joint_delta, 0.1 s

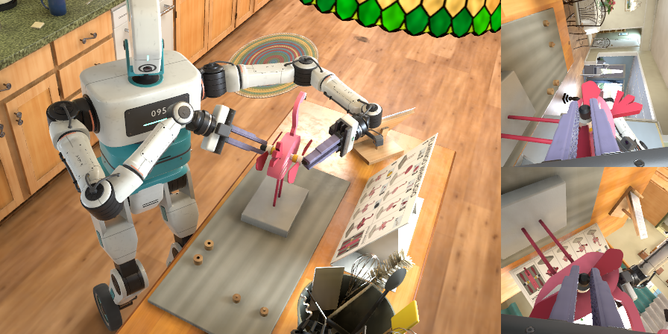R joints 82 7 -66 119 -131 69 -80, 376 209 231, 40 80 -45, -39 59 71, 17. L joints 106 70 -106 71 -8 83 9, 499 292 234, 10 -97 -23, 14 -22 97, 17. Torso joints 346. Base. Camera 1256 -513 1148, -59 47 -66, 55 83 9

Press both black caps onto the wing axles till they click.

R501496498486498496496483 L502506501517498496503483 B500500500
